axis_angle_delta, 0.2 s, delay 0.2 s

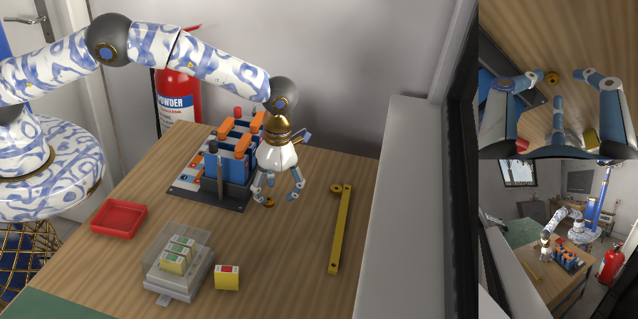R 659 131 41, 1 0 -100, 49 -87 0, 54, tips 0 -35 147, 30 17 147, -30 17 147. Base. Camera 825 -585 692, -26 75 -61, 94 33 0

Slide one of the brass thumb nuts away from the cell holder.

position: 0.1 0.0 -2.3; rotation: 0.29 0.62 0.73 0.3; gripper: 5.4; thumb: 0.0 0.0 0.0; index: 0.0 0.0 0.0; middle: 0.0 0.0 0.0
base: 0.0 0.0 0.0
